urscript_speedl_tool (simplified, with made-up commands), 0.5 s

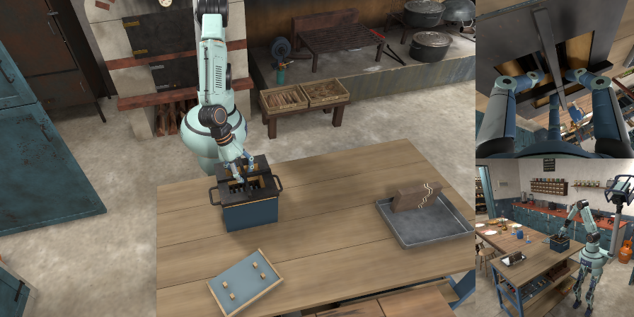R -48 816 758, 32 92 -21, 78 -38 -50, 40, tips 0 -28 147, 24 13 147, -26 14 147. Base. Camera 1006, -6 69 72, 100 8 0

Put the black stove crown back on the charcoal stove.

speedl(in_tool([0.000, -0.011, -0.004, 0.00, 0.00, 0.00]), a=5)
rq_move(184)
set_thumb([0.000, 0.000, 0.000])
set_index([0.000, 0.000, 0.000])
set_middle([0.002, 0.002, 0.000])
set_base([0.000, 0.000, 0.000])
